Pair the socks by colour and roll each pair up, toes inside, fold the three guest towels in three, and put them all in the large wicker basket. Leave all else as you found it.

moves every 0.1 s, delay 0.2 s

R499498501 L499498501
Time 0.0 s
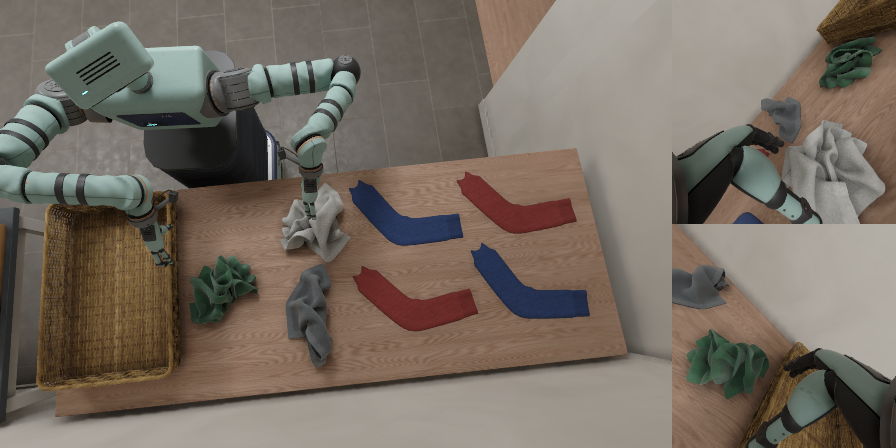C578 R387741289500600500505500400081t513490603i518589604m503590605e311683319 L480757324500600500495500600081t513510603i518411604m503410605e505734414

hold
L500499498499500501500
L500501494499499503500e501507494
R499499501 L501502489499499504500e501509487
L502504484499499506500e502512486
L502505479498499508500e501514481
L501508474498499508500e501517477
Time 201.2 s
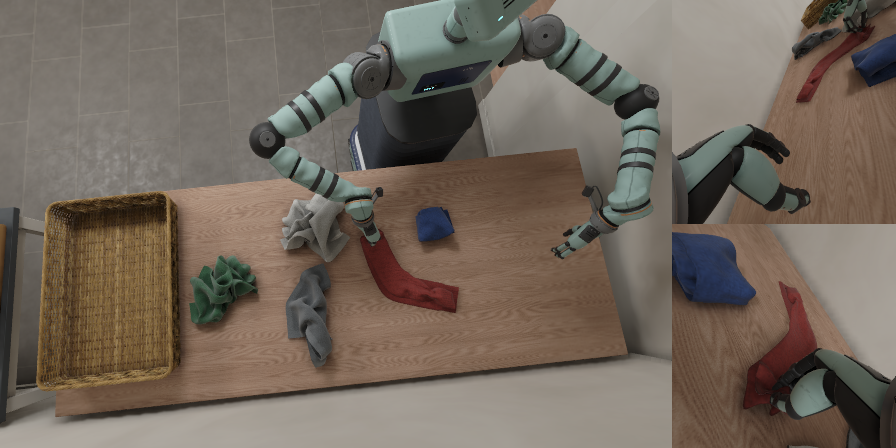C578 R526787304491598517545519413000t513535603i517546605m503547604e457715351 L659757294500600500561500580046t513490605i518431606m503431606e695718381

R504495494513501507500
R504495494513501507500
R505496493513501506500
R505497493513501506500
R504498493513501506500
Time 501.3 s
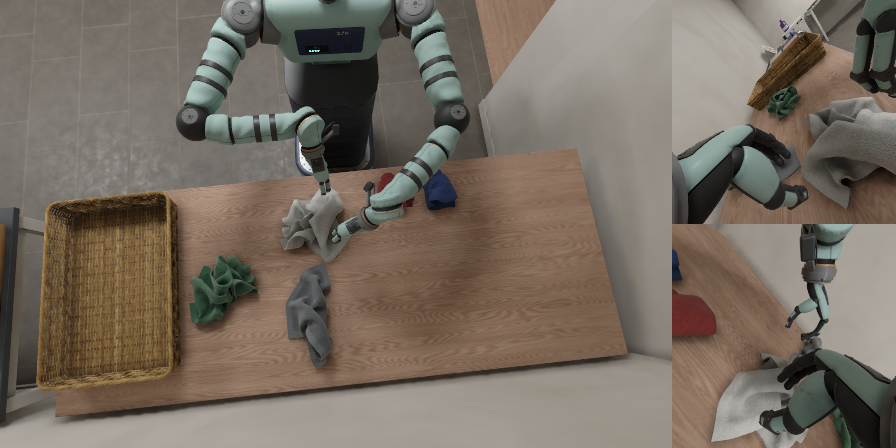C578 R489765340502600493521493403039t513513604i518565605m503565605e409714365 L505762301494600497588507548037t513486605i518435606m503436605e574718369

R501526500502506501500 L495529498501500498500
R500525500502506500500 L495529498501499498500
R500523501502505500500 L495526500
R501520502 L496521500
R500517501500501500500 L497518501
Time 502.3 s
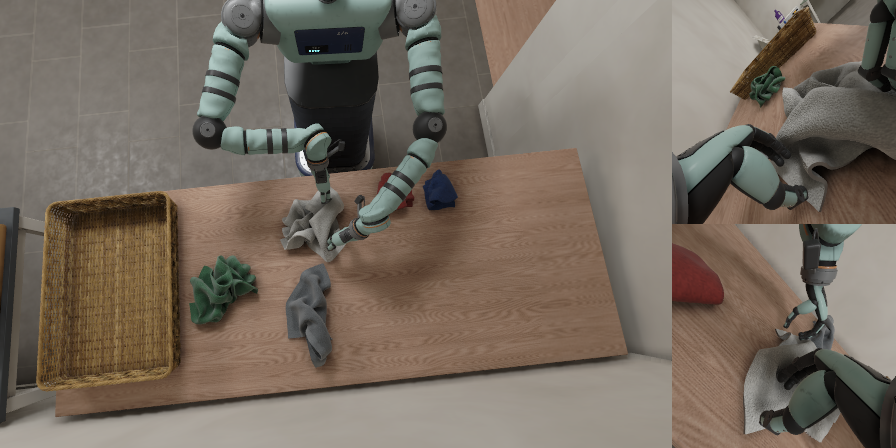C578 R490787340500600498510498401039t513513604i518565605m503565605e414729365 L502787299497600499587503548037t513486605i518435606m503436605e563732370

R500503501 L500502502
L500500502
hold
R500499501
hold
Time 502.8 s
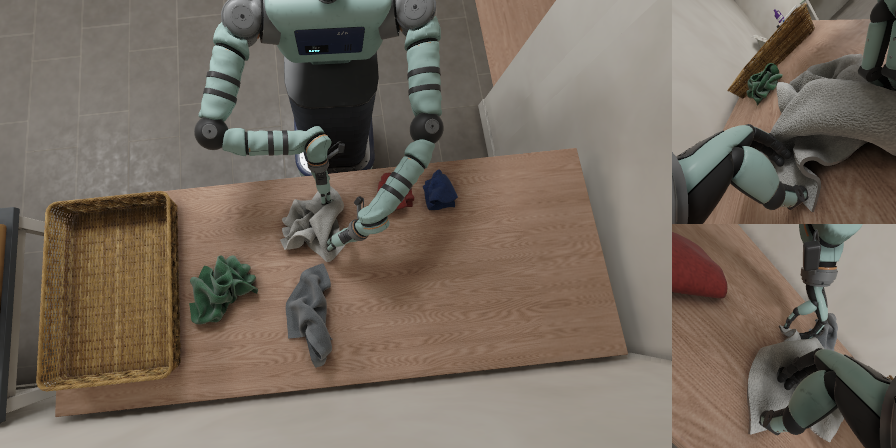C578 R490790340500600497510497401039t513513604i518565605m503565605e414730366 L501790299497600499587503548037t513486605i518435606m503436605e561733370

hold
hold
hold
R501499501 L500497502
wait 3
R500500501 L500500502
R500502501 L500502502
R500502501m500500501 L501503502
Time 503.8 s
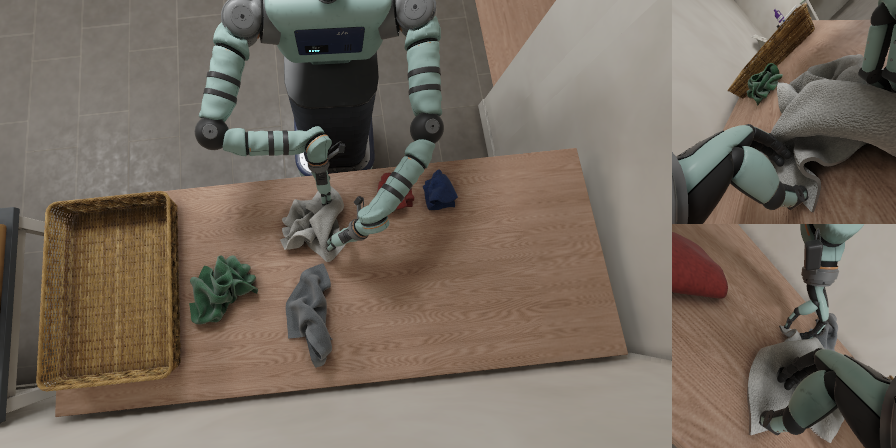C578 R490790340500600497510497401039t513513604i518565605m503565605e414730366 L501790299497600499587503548037t513486605i518435606m503436605e562733370

R500501501 L501503501
R501501501 L500502501
hold
R500502501 Li500501500
hold
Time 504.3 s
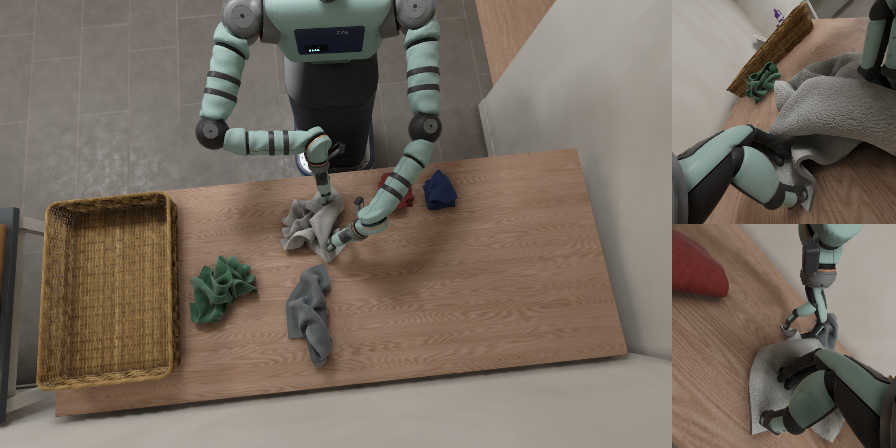C578 R490790340500600497510497401039t513513604i518565605m503565605e414731366 L501791299497600499587503548037t513486604i518436606m503436605e561734370

R500501501 Lm501500500
hold
Rt500504500i500497500m500498500 L501502501t500497500i500503500m500501500
Rt501512498i500492499m500496499 Lt501489498i500508498m500504499
Rt501519496i499487497m500493498 L501501501t501482496i500512497m500506498
Rt501518496i499488498m501492499 L500501501t501481496i500511498m500507499
R500501501t501513497i500491498m501493499 Lt501485496i499509498m500506499
Rt499488503i500507502m500501502 Lt500494499i500505500
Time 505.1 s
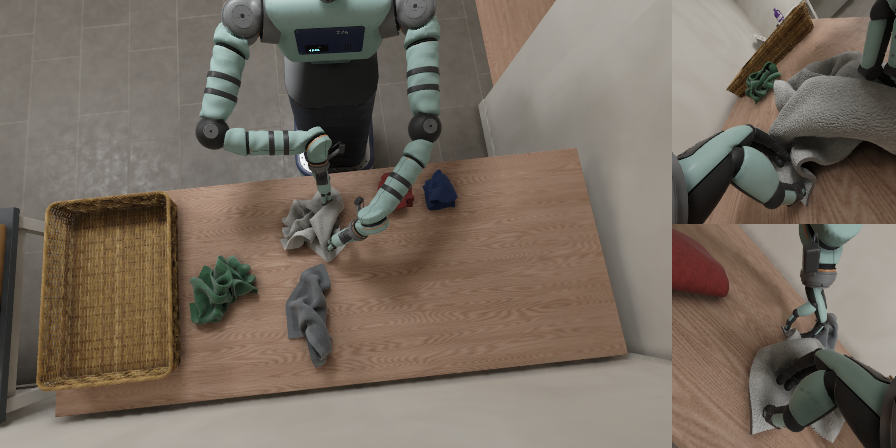C578 R490791340500600497510497401020t514526602i517556604m503561604e414731366 L501791299497600499587503548020t513475603i518445604m504440604e560734370

R500501502t499489504i500506502 L501500502m500504500
Rt499487503i500508502m500502502 Lt499503502i500500501m500502501
Ri500505501m500501502 Lt499504502i500499501m500502501
R500502500i501505501 L501501501t499505502
Rt500499500i501505501 L501502501i500498501
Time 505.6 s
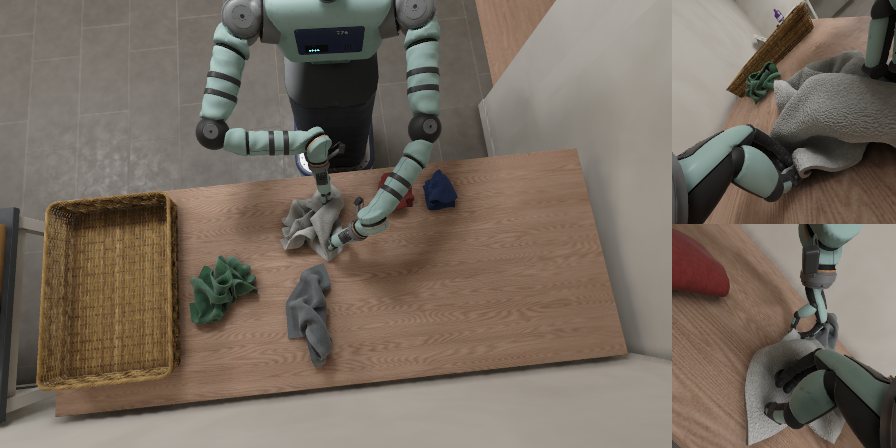C578 R490791340500600497510497401024t513521604i517557605m503559604e414731366 L501792299497600498587503548008t514468602i518450604m504445604e560734370

Rm500501502 Lt500504502
R500502500t500503500i500499500m500500501 Lt500504502
Rt501510498i500494499m500498500 Lt500506502i500496501m500499501
R500502500t501517496i499489497m500496499 Lt499508501i500494501m500498501
Rt501516495i499489497m500495499 L501502501t499508501
R500501501t500508497i499493498 Lt499509502i500494501m500497501
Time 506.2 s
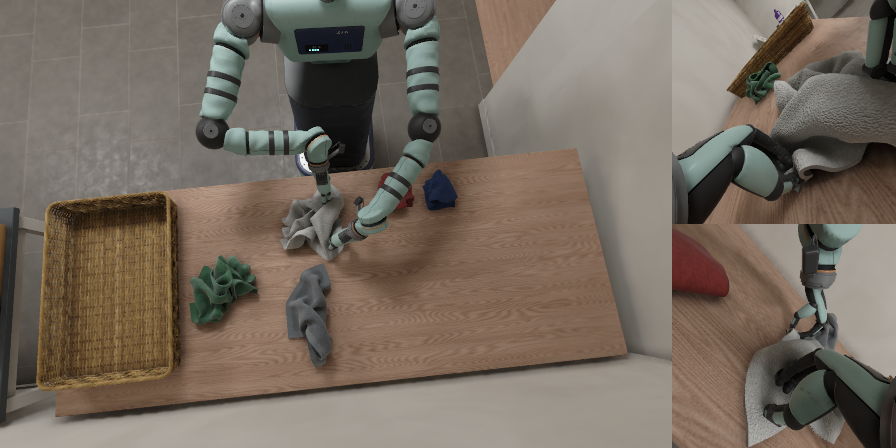C578 R490791340500600497510497401020t513525604i518557605m504558604e414731366 L501791299497600498587504548010t513470603i517449604m504446604e560734370

Rt500500501i500499500m500498500 L501501501t500509502
Ri500500501m500499501 Lt500502501i500499501m500499501
R500501501 Lt501495499i500504499m500502500
Rt500498501i500501501m500499501 Lt501490497i500507498m500504499
Rt500498501 Lt501490497i500507498
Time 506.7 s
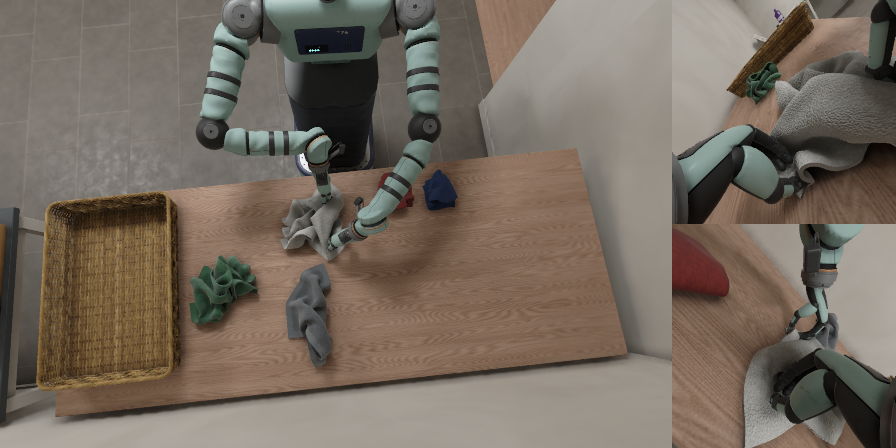C578 R490791340500600497510497401005t514534602i517549604m503554604e414731366 L501791299497600498587503548017t513474604i517445605m504444605e560734370

Rt500497501 Lt501487496i500508498m500505499
Rt499496501i501503501m500499501 Lt501489496i500508498m500505499
Rt499495502m500498502 Lt501489496
L501501502t501489496i500508498m500504499
Rt500501500i500501501m500501501 Li499508497
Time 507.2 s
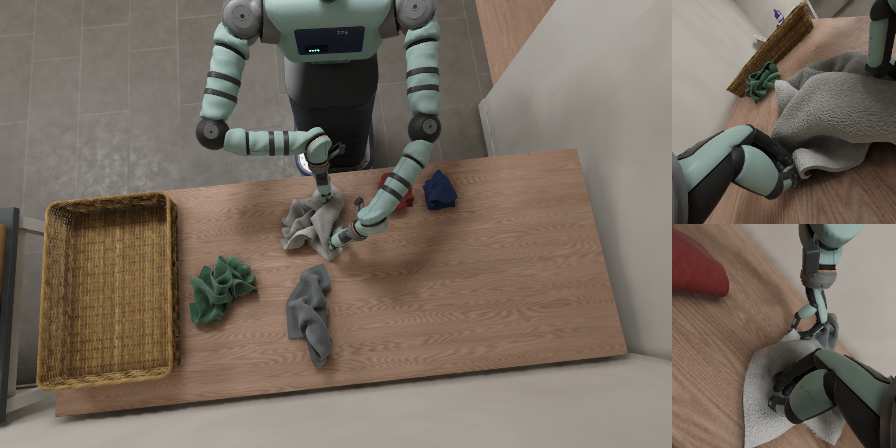C578 R490791340500600497510497401010t513529604i518550604m503554604e414731366 L501792299497600498587503548002t514465602i518451604m504450604e560734370

Rt501511497i499495499m500498499 Lm500503499
R500501501t502518493i499490496m500496498 L501502501t500488495i499509497m500504499
Rt502518493i499488496m500494499 L501502501t501488495i500510497
hold
R500501501
Rm500497499 Lt501487495m500504499
